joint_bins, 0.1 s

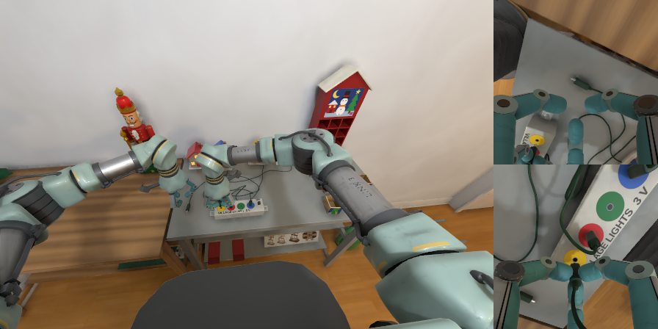R joints 84 3 -104 79 -120 89 52, 497 50 65, 0 -1 -100, -100 0 0, 8, tips 0 -13 131, 10 6 131, -10 6 131. L joints 74 37 -83 94 -137 107 76, 522 195 90, 0 -1 -100, 59 80 -1, 23, tips 0 20 132, 17 -10 133, -17 -10 133. Torso joints 419. Base. Camera 109 -8 639, 72 -8 -69, -11 -99 0

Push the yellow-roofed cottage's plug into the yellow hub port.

127 127 128 125 129 128 126 0 128 128 128 128 128 128 128 128 128 128 128 128 128 128 128 128 42 128 128 128 128 128 128 128 128 128 128 128 128 128
